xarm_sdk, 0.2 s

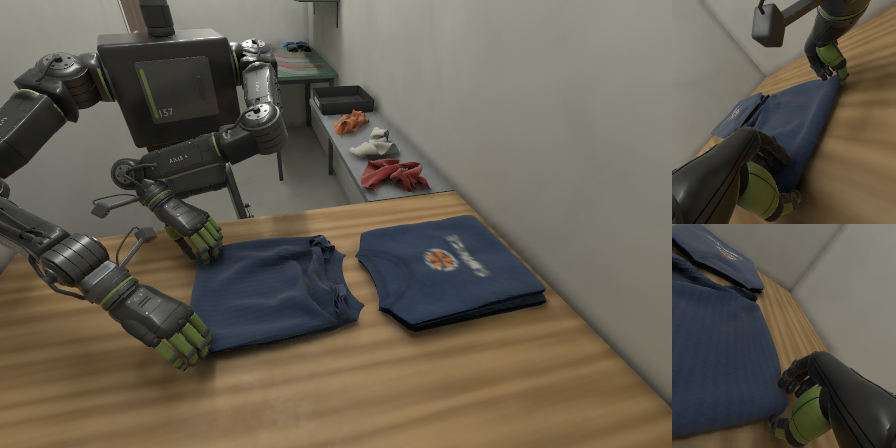R 626 -139 30, 16 13 -98, 74 64 21, 36, tips 15 21 124, 21 72 125, 4 72 125, -12 73 122, -28 75 109. L 406 -82 29, 18 12 -98, -80 -56 -22, 36, tips 15 -21 125, 21 -72 126, 4 -72 125, -13 -72 121, -28 -75 109. Base. Camera 1016 -77 547, -68 39 -62, 49 87 2
right.set_servo_cartesian([625.7, -139.4, 29.7, 168.1, 0.2, 130.5])
right.set_gripper_position(318)
right.move_thumb(14.8, 21.2, 124.0)
right.move_index(20.9, 72.2, 125.1)
right.move_middle(4.2, 71.9, 125.2)
right.move_ring(-12.3, 72.7, 121.8)
right.move_little(-27.7, 74.8, 109.1)
left.set_servo_cartesian([406.3, -81.8, 29.4, -167.5, 0.1, -55.2])
left.set_gripper_position(319)
left.move_thumb(15.1, -21.2, 124.7)
left.move_index(21.1, -72.2, 125.6)
left.move_middle(3.6, -72.4, 125.1)
left.move_ring(-12.7, -72.4, 121.2)
left.move_little(-27.6, -74.7, 108.7)
base.move(0.0, 0.0, 0.0)

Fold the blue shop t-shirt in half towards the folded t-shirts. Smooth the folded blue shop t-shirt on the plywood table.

right.set_servo_cartesian([626.5, -138.9, 28.3, 168.1, 0.2, 130.5])
right.move_thumb(14.9, 21.0, 124.0)
right.move_index(20.7, 71.9, 125.1)
right.move_middle(4.6, 71.6, 124.9)
right.move_ring(-12.6, 72.3, 121.3)
right.move_little(-27.6, 75.0, 109.1)
left.set_servo_cartesian([406.8, -81.4, 27.4, -167.5, 0.1, -55.2])
left.set_gripper_position(320)
left.move_thumb(15.2, -21.0, 124.7)
left.move_ring(-12.6, -72.4, 121.2)
left.move_little(-27.6, -74.9, 108.7)
base.move(0.2, 0.2, 0.0)
